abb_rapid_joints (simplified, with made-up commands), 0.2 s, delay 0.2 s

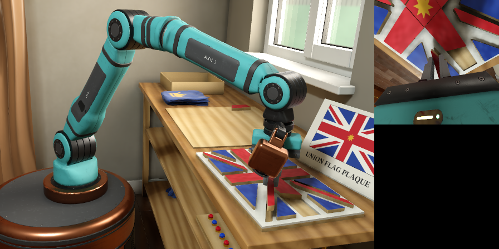R joints 80 31 73 0 76 58, 211 -878 806, 0 1 -100, 66 -75 0, 14. Camera -480 -1409 1202, 59 75 -30, 79 -61 5
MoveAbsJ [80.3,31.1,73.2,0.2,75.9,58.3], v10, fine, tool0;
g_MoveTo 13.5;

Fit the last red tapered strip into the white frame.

MoveAbsJ [80.6,31.7,72.9,0.2,75.3,58.1], v20, fine, tool0;
g_MoveTo 0.0;
